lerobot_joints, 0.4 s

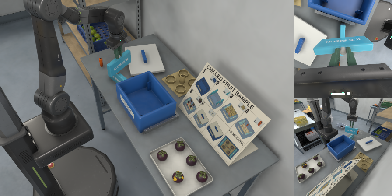R joints -20 21 93 0 67 95, 474 80 238, 0 0 -100, -97 -25 0, 17. Torso joints 450. Base. Camera -70 -905 1130, 40 54 -74, 80 -60 0
{"j1.pos": -19.8, "j2.pos": 20.6, "j3.pos": 92.7, "j4.pos": 0.1, "j5.pos": 66.6, "j6.pos": 95.4, "grip.pos": 16, "t1.pos": 450.1, "forward.pos": 0.0, "left.pos": 0.0, "turn_left.pos": 0.0}

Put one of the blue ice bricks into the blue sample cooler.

{"j1.pos": -8.0, "j2.pos": 21.7, "j3.pos": 89.3, "j4.pos": 0.2, "j5.pos": 69.3, "j6.pos": 99.9, "grip.pos": 0, "t1.pos": 450.2, "forward.pos": 0.0, "left.pos": -0.1, "turn_left.pos": 0.0}
